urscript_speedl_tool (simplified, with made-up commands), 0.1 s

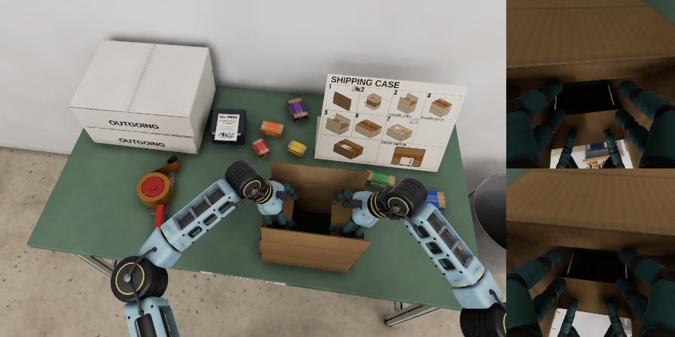R 211 872 361, -44 88 18, -14 13 -98, 58, tips 19 -37 131, 19 38 131, -19 37 132, -19 -37 131. L 69 872 381, 48 88 5, 14 -13 98, 58, tips 19 37 131, 19 -37 132, -19 -37 131, -19 37 131. Base. Camera 1062, -2 86 51, 100 2 0

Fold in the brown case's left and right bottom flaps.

right: speedl(in_tool([-0.010, -0.007, -0.038, 0.00, 0.00, 0.00]), a=5)
right: rq_move(119)
right: set_thumb([0.000, 0.000, 0.000])
right: set_index([0.000, 0.000, 0.000])
right: set_middle([0.000, 0.000, 0.000])
right: set_ring([0.000, 0.000, 0.000])
left: speedl(in_tool([-0.012, 0.008, -0.038, 0.00, 0.00, 0.00]), a=5)
left: rq_move(116)
left: set_thumb([0.000, 0.000, 0.000])
left: set_index([0.000, 0.000, 0.000])
left: set_middle([0.000, 0.000, 0.000])
left: set_ring([0.000, 0.000, 0.000])
set_base([0.000, 0.000, 0.00])
